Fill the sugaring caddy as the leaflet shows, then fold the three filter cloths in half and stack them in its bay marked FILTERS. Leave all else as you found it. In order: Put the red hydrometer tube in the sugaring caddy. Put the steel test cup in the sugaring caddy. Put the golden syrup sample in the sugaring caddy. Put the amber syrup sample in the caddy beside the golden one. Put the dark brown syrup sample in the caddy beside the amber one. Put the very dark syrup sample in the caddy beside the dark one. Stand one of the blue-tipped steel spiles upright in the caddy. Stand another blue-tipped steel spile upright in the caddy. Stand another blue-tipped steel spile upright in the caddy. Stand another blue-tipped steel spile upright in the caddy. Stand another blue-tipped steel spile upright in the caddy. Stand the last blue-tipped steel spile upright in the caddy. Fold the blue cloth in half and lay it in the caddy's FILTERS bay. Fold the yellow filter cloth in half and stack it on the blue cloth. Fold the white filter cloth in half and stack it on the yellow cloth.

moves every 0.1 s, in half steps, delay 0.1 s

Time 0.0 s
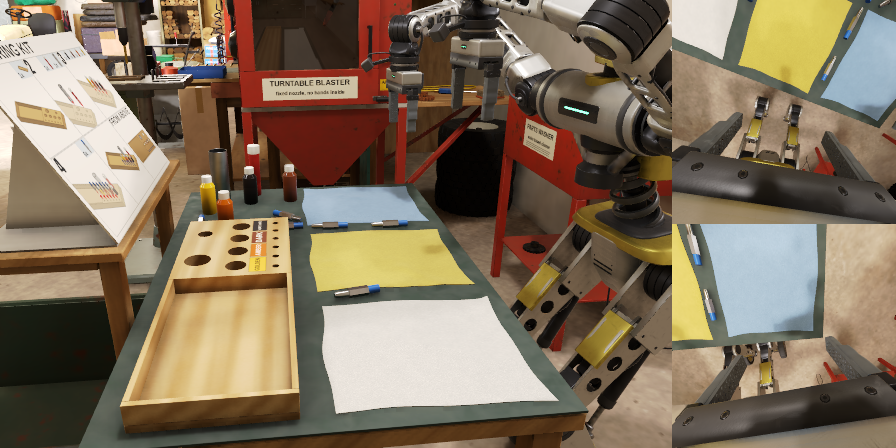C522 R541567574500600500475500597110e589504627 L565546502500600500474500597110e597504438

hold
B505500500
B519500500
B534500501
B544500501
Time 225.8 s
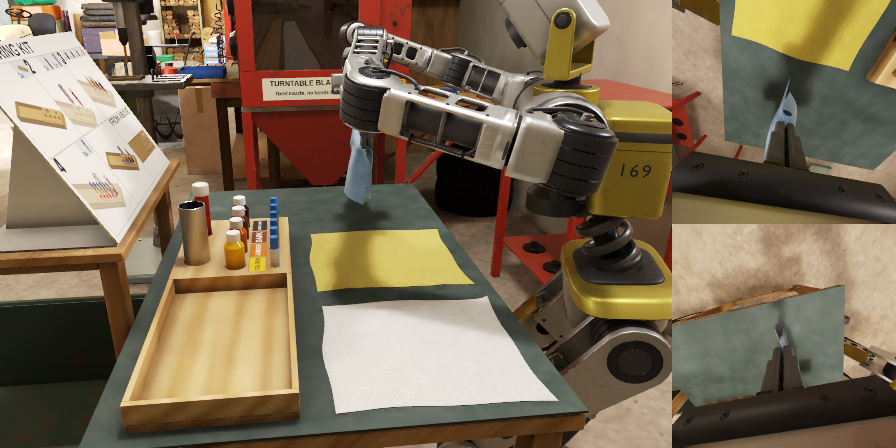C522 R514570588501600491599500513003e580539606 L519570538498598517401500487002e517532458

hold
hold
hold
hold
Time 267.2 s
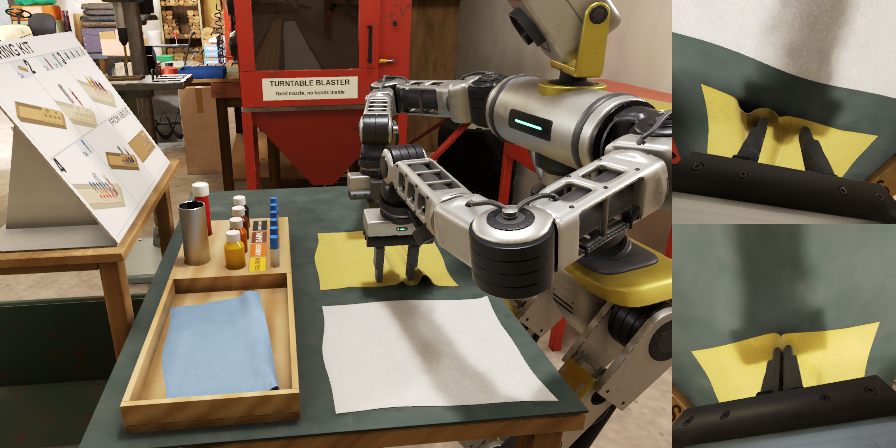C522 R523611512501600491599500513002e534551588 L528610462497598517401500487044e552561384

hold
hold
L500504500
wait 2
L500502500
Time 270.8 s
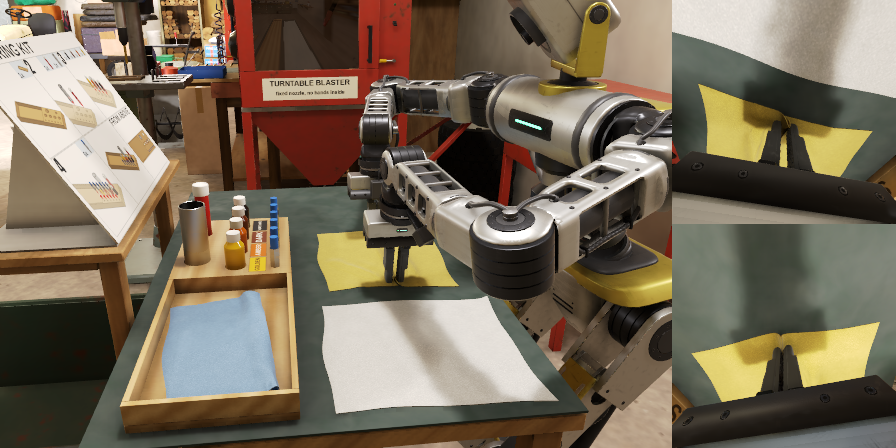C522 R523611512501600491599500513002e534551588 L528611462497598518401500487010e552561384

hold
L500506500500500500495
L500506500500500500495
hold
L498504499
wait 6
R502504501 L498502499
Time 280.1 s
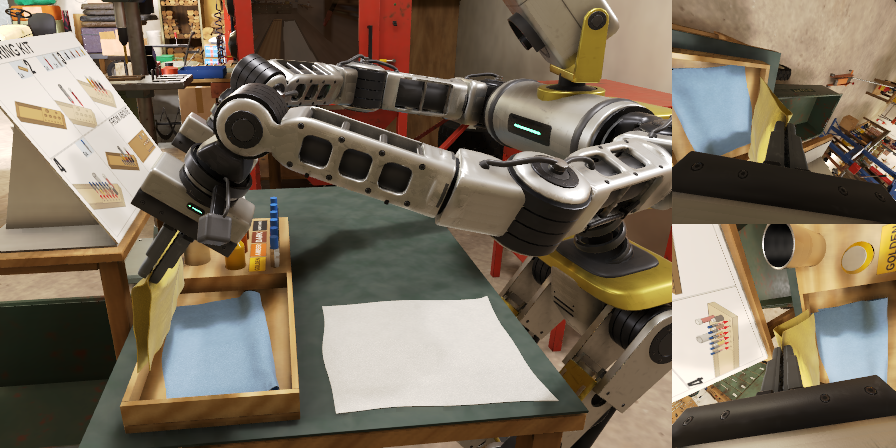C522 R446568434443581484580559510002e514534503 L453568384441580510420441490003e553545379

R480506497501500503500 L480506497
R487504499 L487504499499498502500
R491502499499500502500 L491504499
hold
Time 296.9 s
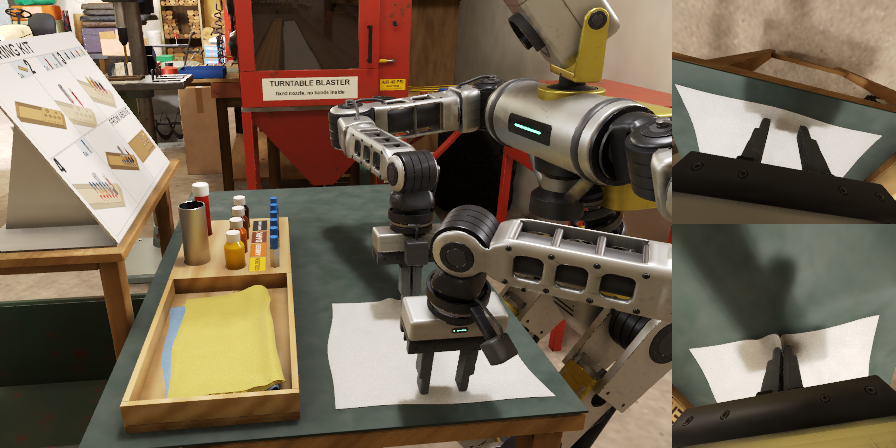C522 R533611438501599490599500513002e510554512 L537610389498598518401500488038e605557351

hold
L500504500500500500497
hold
L500506500500500500496
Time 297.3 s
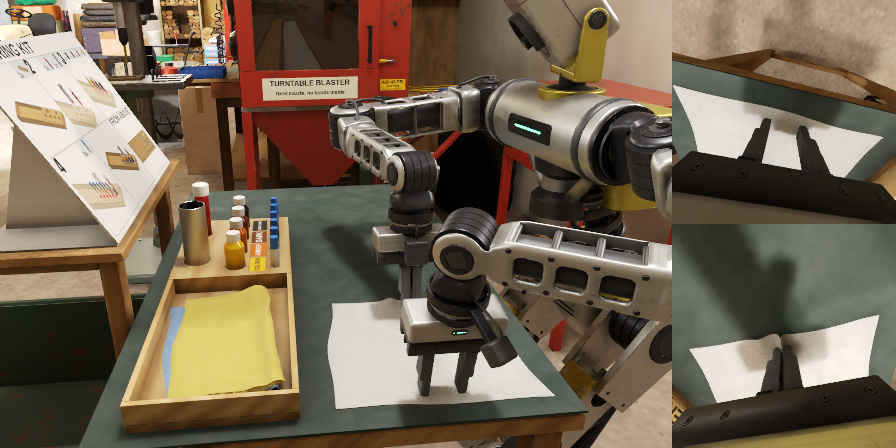C522 R533611438501599490599500513002e510554512 L537611389497598517401500488036e605557351

hold
L500506500501500498497
hold
L500506500500500500497
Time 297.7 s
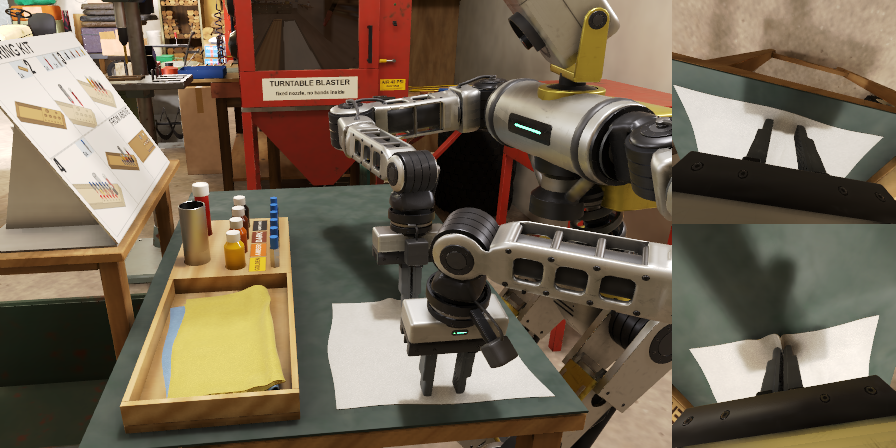C522 R533611438501599490599500513002e510554512 L537611389498598518401500488031e605557351

hold
hold
L500508500
L500508500501500498495
hold
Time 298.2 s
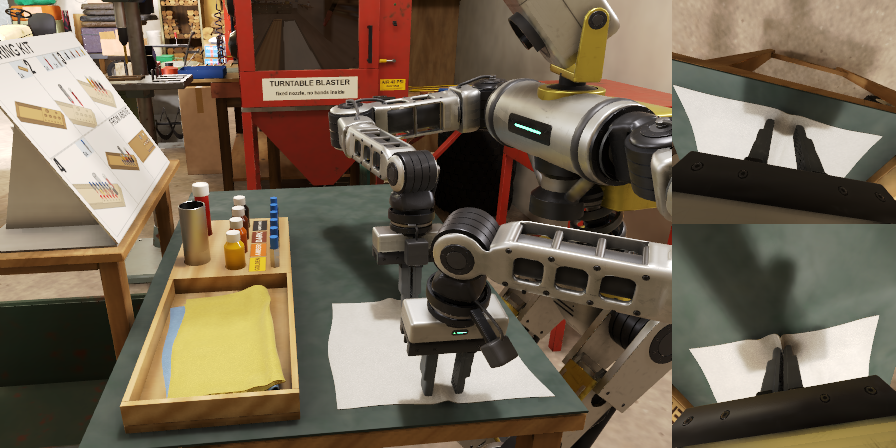C522 R533611438501599490599500513002e510554512 L537611389497598517401500488028e605557351

L500506500500500500500
hold
L500508500500500500495
hold
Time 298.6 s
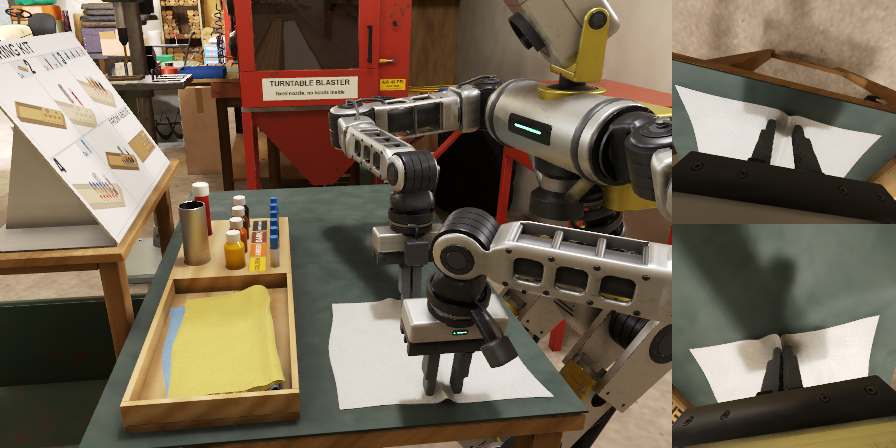C522 R533611438501599490599500513002e510554512 L537611389498598517401500488024e605557351

hold
hold
L500508500501500498495
hold
hold
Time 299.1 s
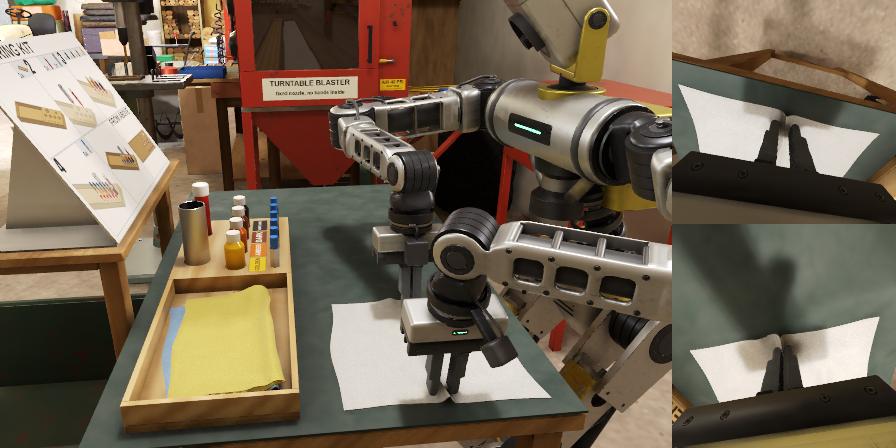C522 R533611438501599490599500513002e510554512 L537611389498598518401500487015e605557351

L500506500500500500500
L500506500500500500495
L500508500
L500508500500500500497
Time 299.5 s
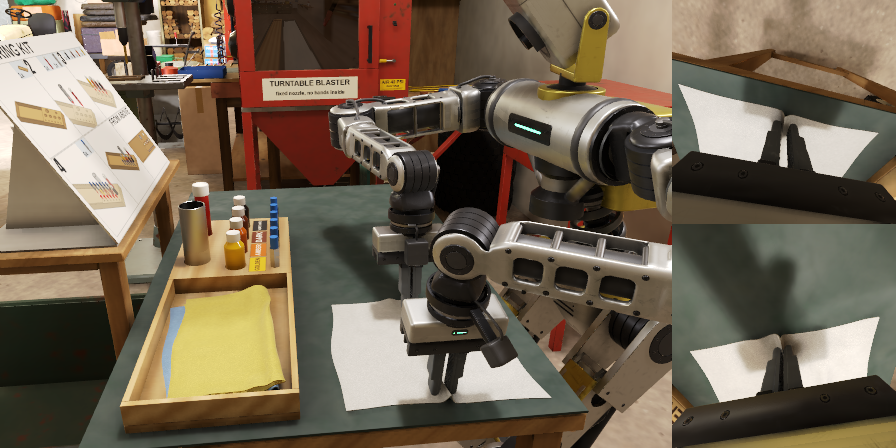C522 R533611438501599490599500513002e510554512 L537611389498598518401500487010e605557351

hold
hold
hold
L500508500501500498495
hold
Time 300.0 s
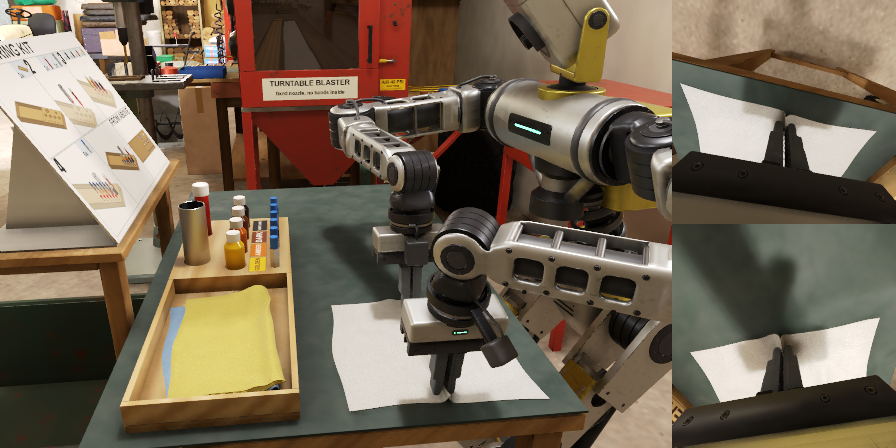C522 R533611438501599490599500513002e510554512 L537611389497598517401500487003e605557351

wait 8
R500506500 L500506500
R500502500 L500504500
R499496502502502501500 L500498500
R501490503 L500490500
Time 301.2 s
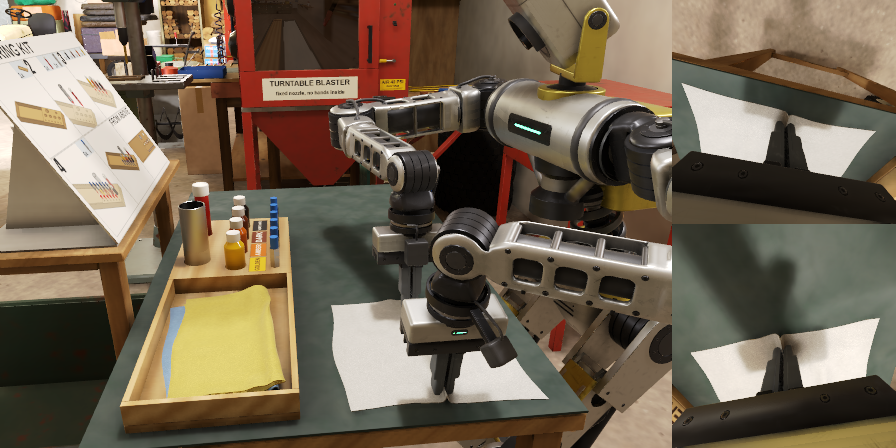C522 R532611438501600490599500513002e510554512 L537611389498598518401500487003e605557351

R502482501 L500480500
R500476500 L500476500
R500472500 L500474500
R500470500 L500470500500502500500
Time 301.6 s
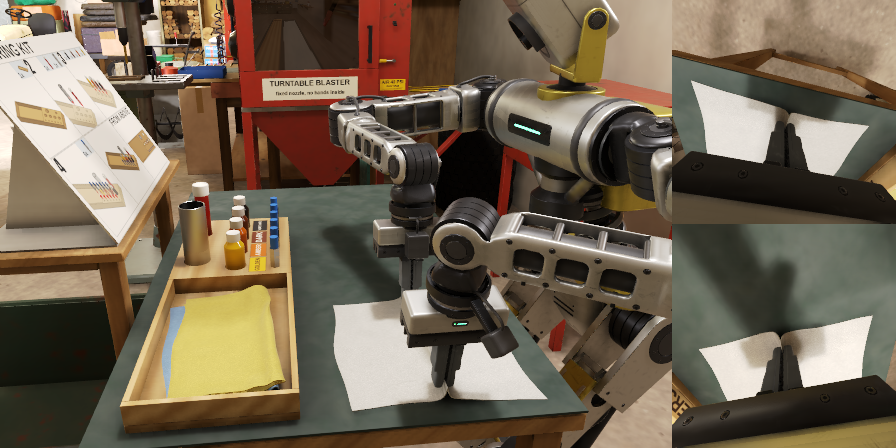C522 R532607438501600491599501512002e510552512 L537607389498598518401500487003e605556351

R500466500501500498500 L498464499
R498460499 L498460499
R498456499 L498456499
R498452499 L498452499
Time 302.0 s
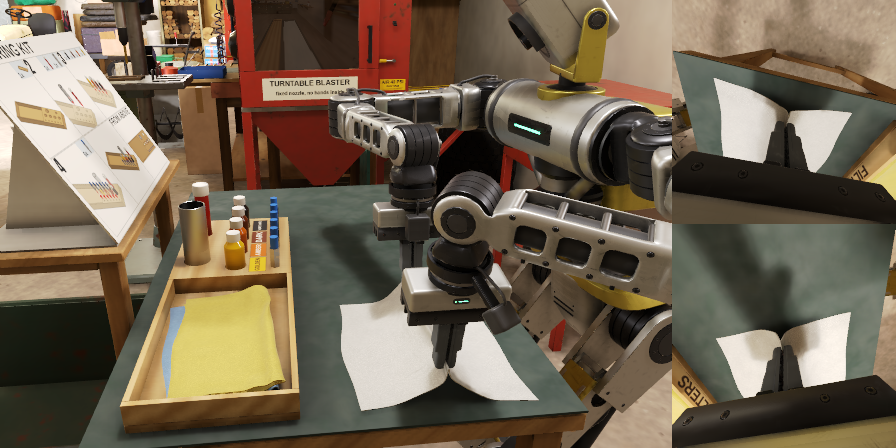C522 R532600438501600491599500512002e510548512 L537600389498598518401500488003e604554351

R497448501 L497450501
R497448501 L497448501
R496448500502502501500 L496448500
R493448500 L493448500499500502500
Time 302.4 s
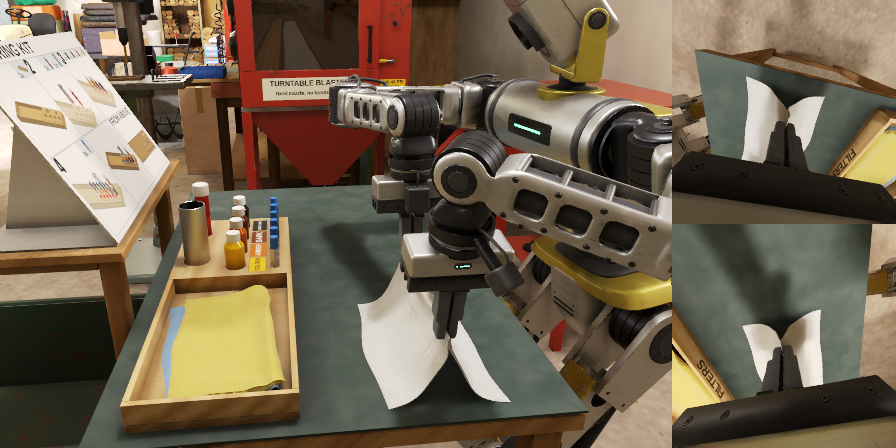C522 R532589438501600491599500512002e510542512 L537589389498598518401500488003e602552351

R486450500500500504500 L486450500498500503500
R476452501499498506500 L478452501500500504500
R464456501499498509500 L468456502500498507500
R455458500500498512500 L460458501498498511500
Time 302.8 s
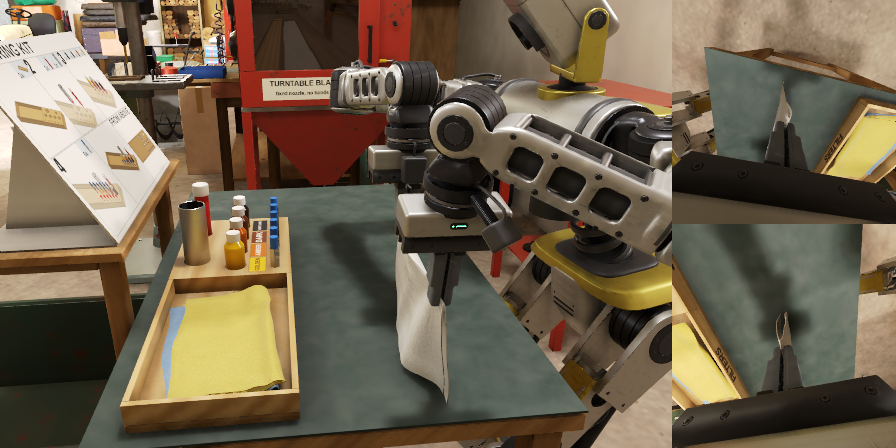C522 R529578438498600491599503512002e511536512 L534578389496598517401498488003e597550351

R450460502499498513500 L454460502497498512500
R445462501499498513500 L450462502498498515500
R441466501498500515500 L444466503498498518500
R438472501498500518500 L440472502498498518500
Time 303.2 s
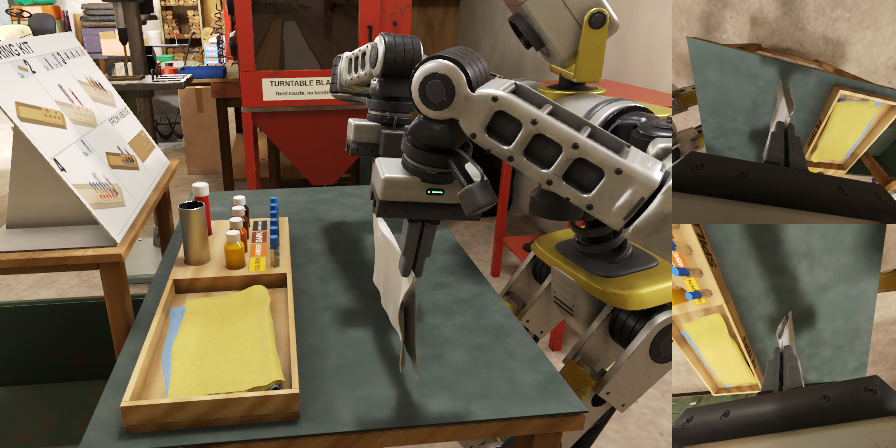C522 R518569438490599490598511513002e512530513 L524569389487598516401489487003e590547353

R432480503497500520500 L432480503497500520500
R428486502496500521500 L428488502496500521500e474492512
R423492502496500521500 L426492501496500521500
R425494500497500520500 L426494498496500521500
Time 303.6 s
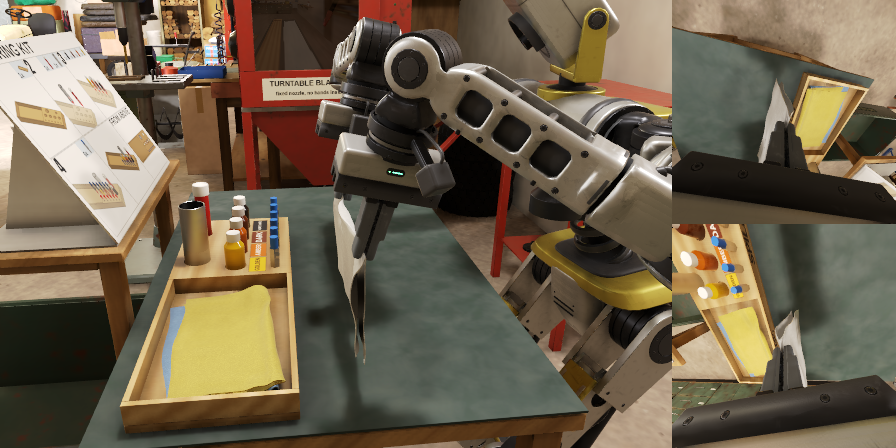C522 R504564439477596488596525513002e512527515 L510564390474595514404476487003e583546356

R427498497498500518500 L426498498497500520500
R427500497498500518500 L427500497497500517500
R428500495498500515500 L428500495498500515500
R429502493498502515500 L429502493499500513500
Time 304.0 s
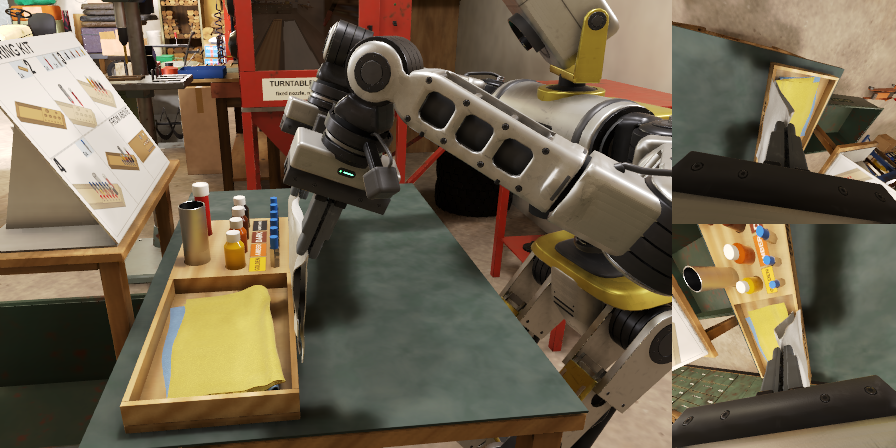C522 R488563438464592487592538513002e512527516 L494564389461591512408463488002e576546360

R430502492499502513500 L430502492499500513500
R430502492499500513500 L430502492499500513500
R429502493499500513500 L429502493498500515500
R430502494499500513500 L430502494496500514500
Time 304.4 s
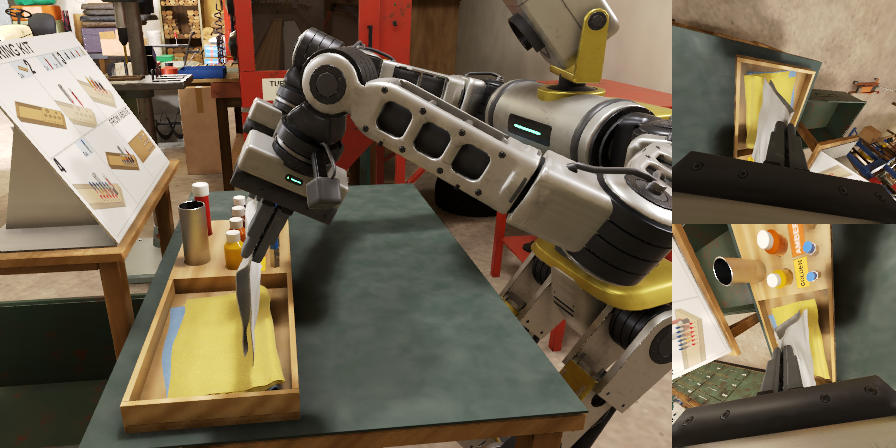C522 R472564437455588486588546512002e512528513 L479564388453587512412454488002e568546365

R433502494497500512500 L433504494497500512500
R438502494497500512500 L436504493498500511500
R445506494498500511500 L443506493499500509500
R449508494499500509500 L449506494499500509500
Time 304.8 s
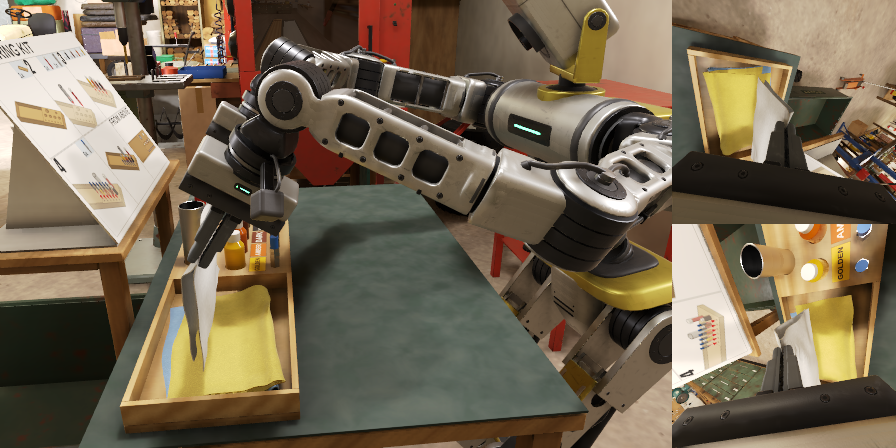C522 R458564435448584485584554511002e513530510 L464565386446583510416447489002e560545371

R454510495499500506500 L457510494499500509500
R458512495500500504500 L461512495
R464512494500500504500 L463512496500500504500
R465512495500502504500 L464510497500500504500
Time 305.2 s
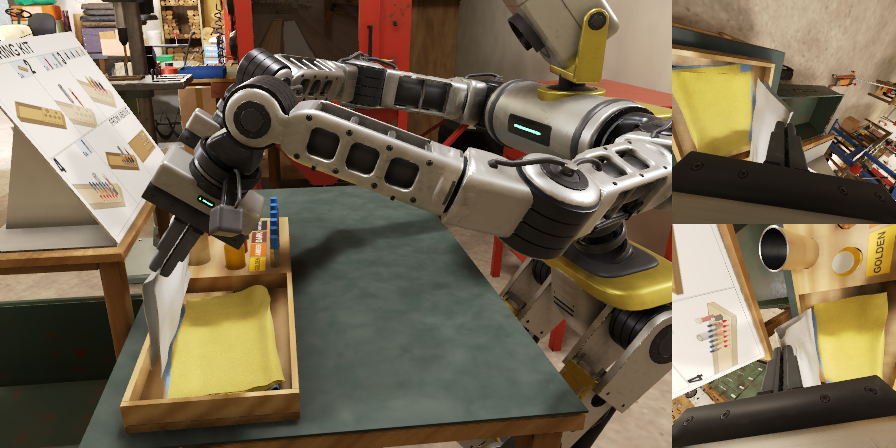C522 R448567434444582485581558511002e514533504 L454567385442581510419443490002e555545377

R472510496500502504500 L469508497
R476506497 L475508499498500503500
R482504498 L484506499
R490502496499500502500 L490504496
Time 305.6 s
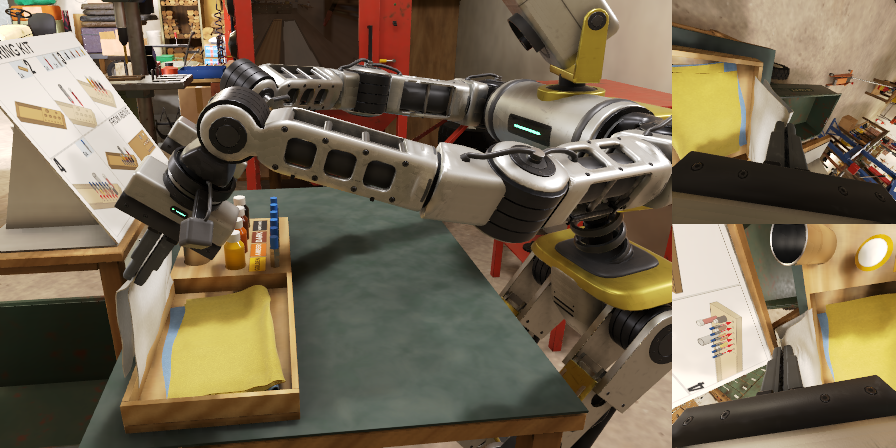C522 R442569433442580485580559510002e516535499 L448569384440580510420441490002e550544384

R497502498
hold
hold
L500500500
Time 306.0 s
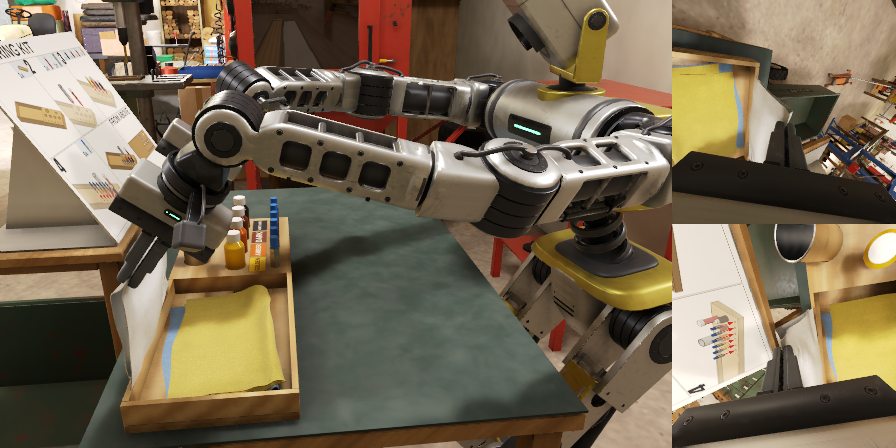C522 R440569433441580485579560510002e517535497 L446569384440579509420440490002e549543386

hold
hold
hold
hold
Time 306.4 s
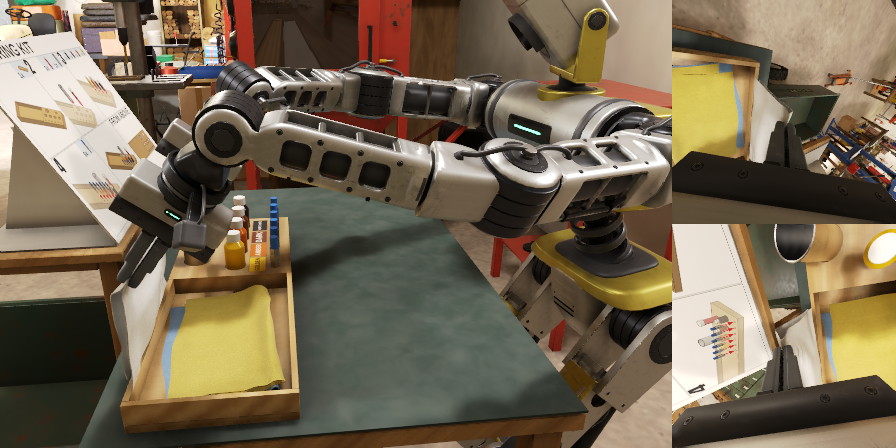C522 R440569433442580485579560510002e517535497 L446569384440579509420440490002e549543386

hold
hold
hold
hold
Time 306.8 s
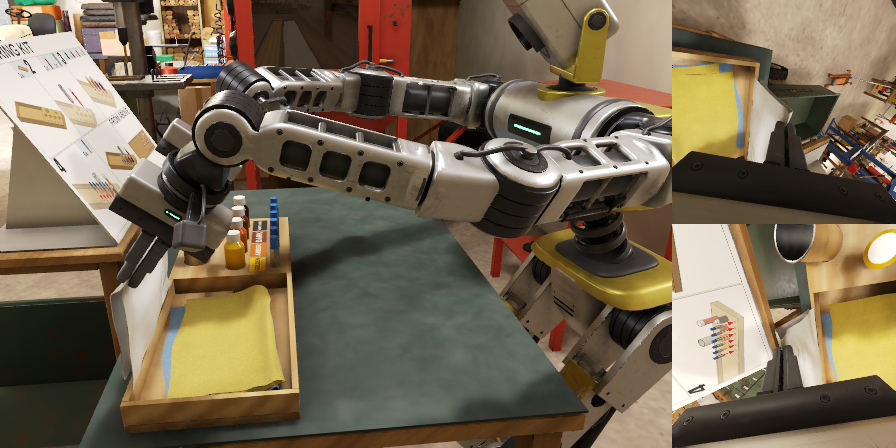C522 R440569433442580485579560510002e517535497 L446569384440579509420440490002e549543386

hold
hold
hold
hold
R502500501 L503500499
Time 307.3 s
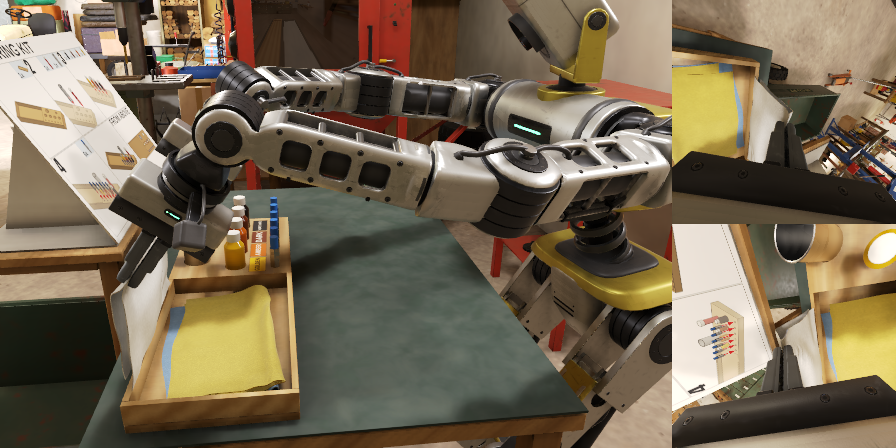C522 R440569433442580485579560510002e517535497 L446569384440579509420440490002e549543386

R504502500 L506502501502498501500
R509504501500498500500 L512506500
R513508501500496500500 L516508501
R515512502 L521512501500498500500
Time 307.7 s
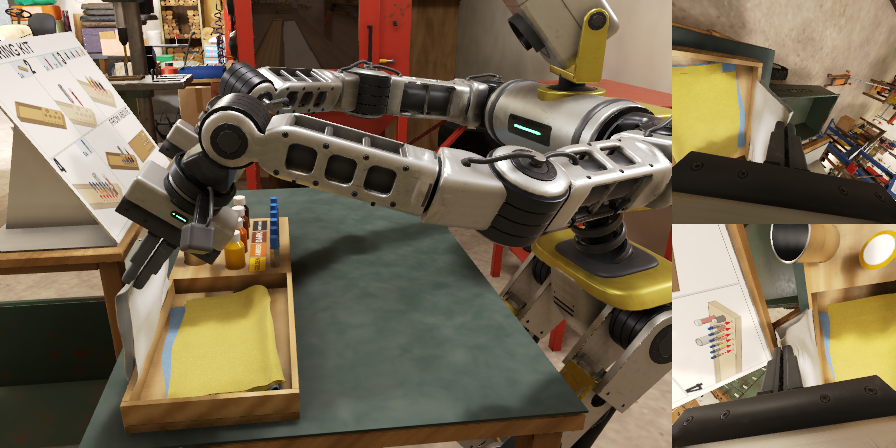C522 R442570433442580484579560510002e516535499 L448570384439579509421440489002e551545383

R517516503500496500500 L521514504500496500500
R515520502500496500500 L521520504
R512522503500496500500 L520522503500498500500
R516524501 L521526501500498500500
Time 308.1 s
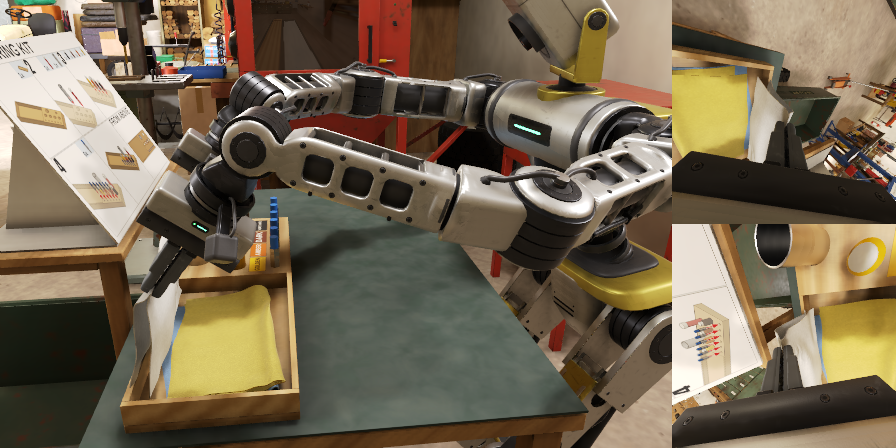C522 R445574434442580483579560512002e513536505 L453573385439579508421440488002e555548377

R520526503499498497500 L522526502501498498500
R522526502 L521526504
R524526503500500496500 L524526503499500497500
R524526503 L524526503500500496500
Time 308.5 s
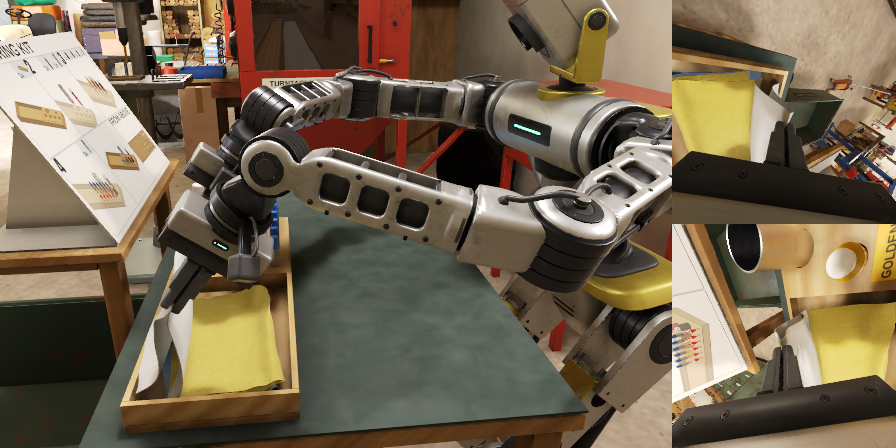C522 R449579434443580482580559513002e512538509 L457579386440579507421441486002e559552373

R524526503502500497500 L524526503
R524528503 L524526503502500497500
R525528501500500496500 L525528501
R524526503 L524528503502500497500
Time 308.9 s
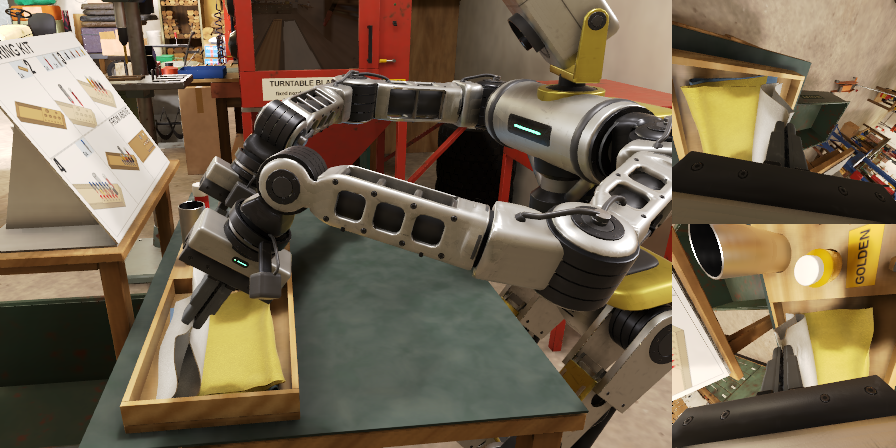C522 R454585435445582483581557514002e511540511 L463585386442581508419443486002e563555369

R524526503500500496500 L526526504500500496500
R527526503 L526526504
R527526503500500496500 L524526503499500497500
R524526503 L525526501502500497500
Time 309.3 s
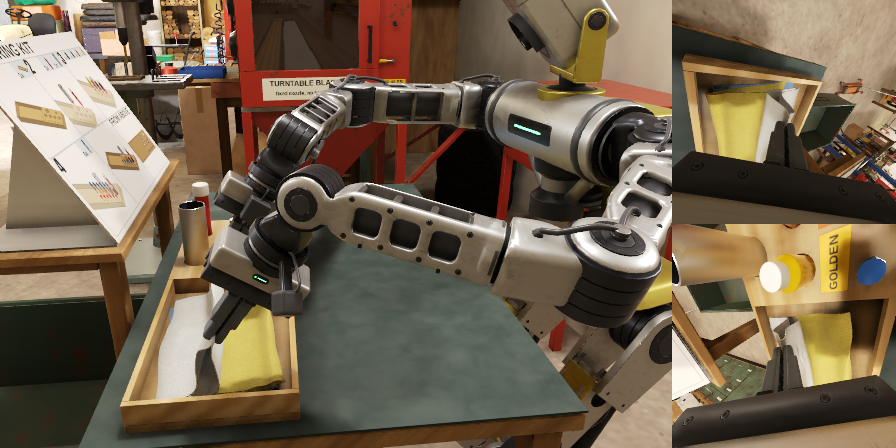C522 R460590435447583483582555514002e510542514 L468591387444582508418445486002e567558366

R523526505500498496500 L524524503502500497500
R524522503500498496500 L524522503500500496500
R525520501500500496500 L524520503500500496500
R524518503501500494500 L524516503501500494500
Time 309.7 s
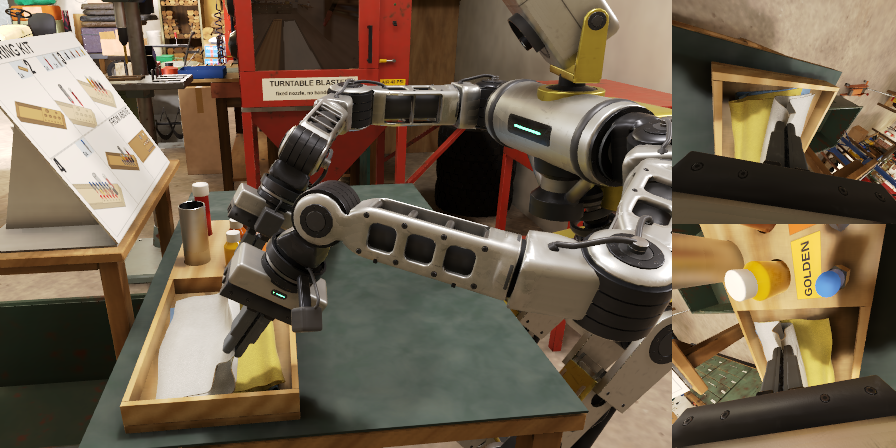C522 R465595436450585482584552514002e509544516 L473596388446584509416447485002e571560364

R524514503501500494500 L522514502501500494500
R520512503501500494500 L520514503501500494500
R518510502501500494500 L520512503501500494500
R513508501500500496500 L513508501500500496500
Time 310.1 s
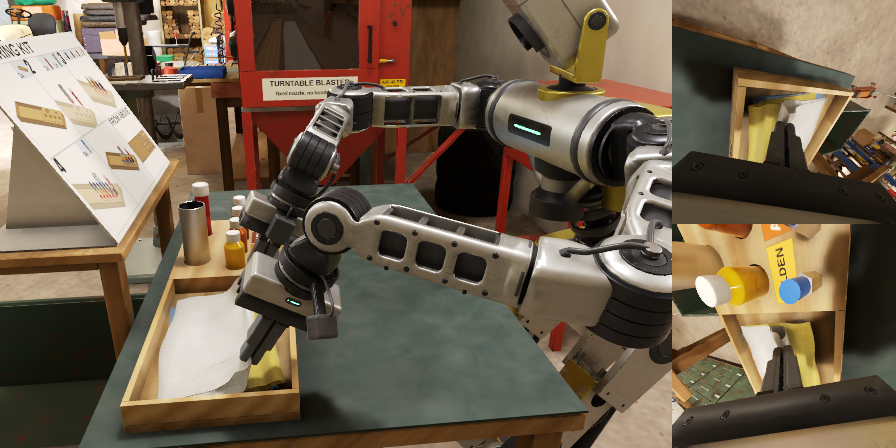C522 R470599437454587483586548515002e509546516 L478599388450586510414451485002e574561362

R509504501 L509504501
hold
hold
hold
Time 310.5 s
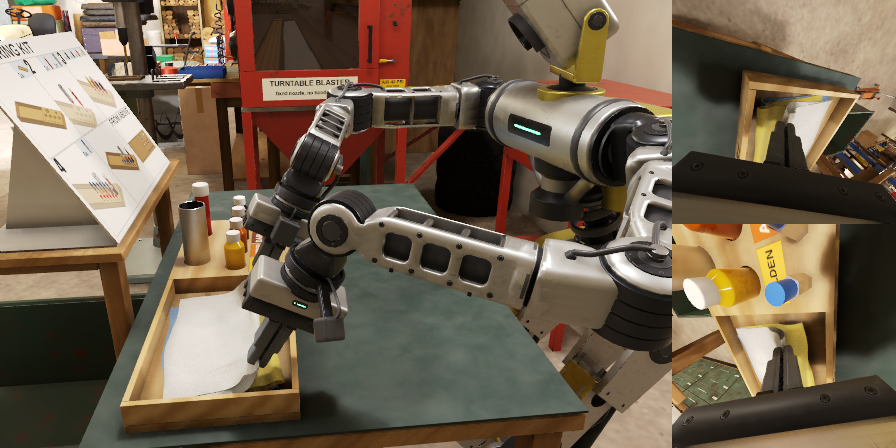C522 R471599437455588483587547515002e509546517 L480599389451586510413452485002e575561362

R500500500500500500518 L500500500500500500518
hold
hold
hold
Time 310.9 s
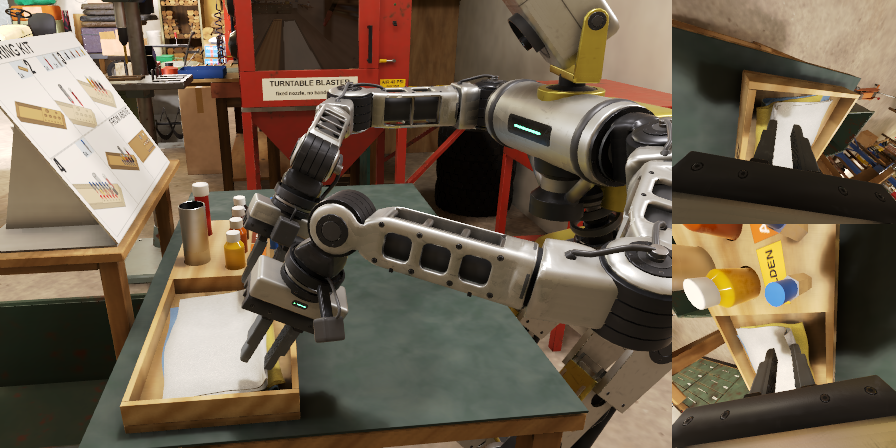C522 R471599437455588483587547515020e509546517 L480599388451586510413452485020e575561362

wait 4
R502496501 L502496501
R506490501 L504490500
R510480504 L508482498
R514472504 L514474497
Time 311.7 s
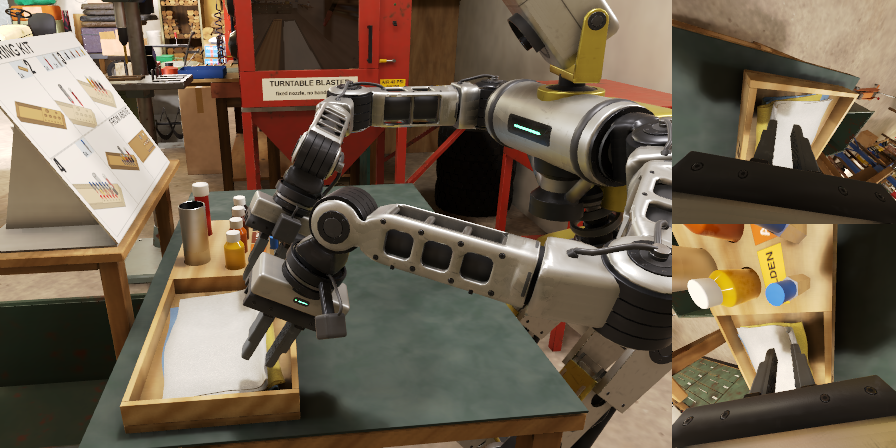C522 R472599437455588483587547515020e509546517 L480599389451587510413452485020e575561362

R517466506 L519468496
R519464507501500498504 L522464495500500500503
R525464509 L525464497501500498500
R531464510500500496506 L531464496500500496508
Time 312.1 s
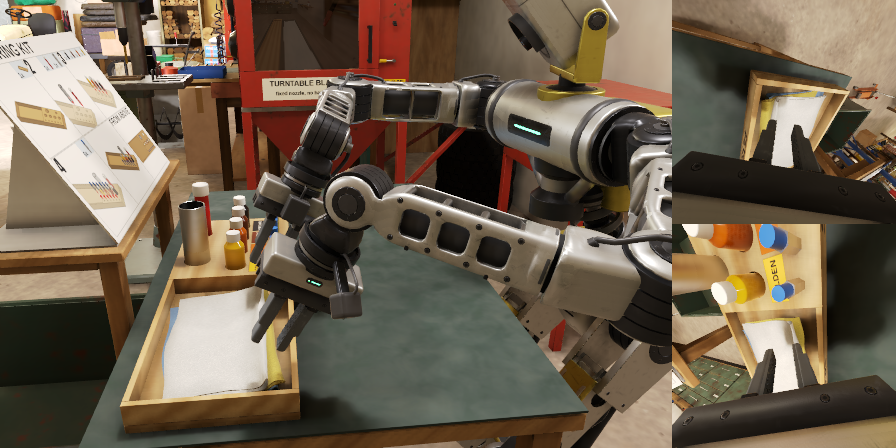C522 R476591438455588484587547515024e509542519 L484591388451586510413452485023e578558359

R544466513500502493500 L542468498500500493500
R554472515501502491510 L552470500501502491510
R565476517503502488500 L564472500503502488500
R573476519502502485510 L573476501502502485510
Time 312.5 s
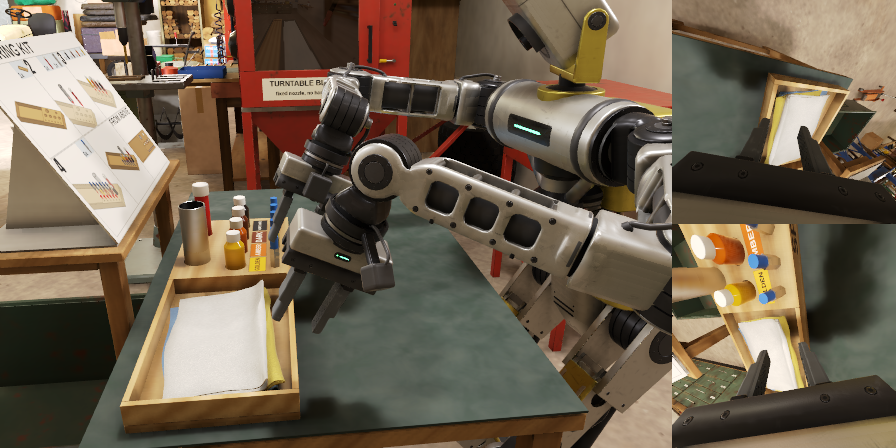C522 R486584441460590484589542514041e509538522 L494584387455589510411457485040e583555357

R575476519502502485500 L576478503502504482500
R577478520503502483510 L576476503502504482510
R577478520503502483500 L575476500503502483500
R575478519502502485507 L575476500503502483508
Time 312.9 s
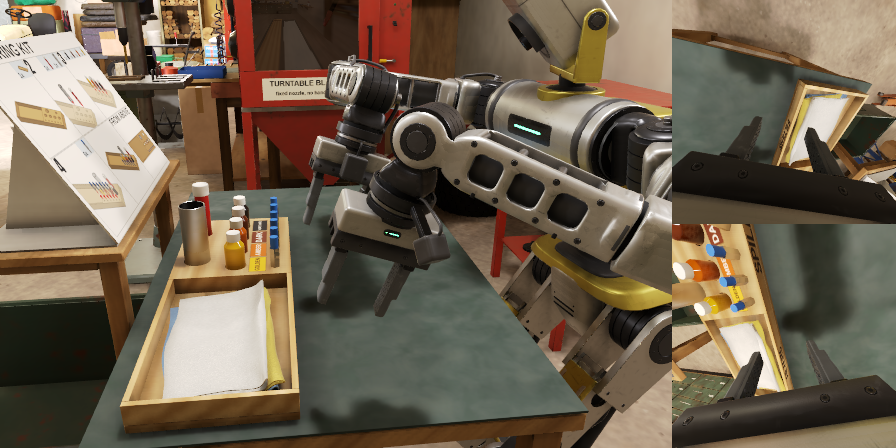C522 R503579446470595486594531514061e509535524 L510579388466593512406468486060e590552354

R568480516504502486500 L567478502502502485500
R557482514503502488500 L558482501501502487500
R543488510501502491500 L540488499501502491500
R526492507501502494500 L525492501501502494500
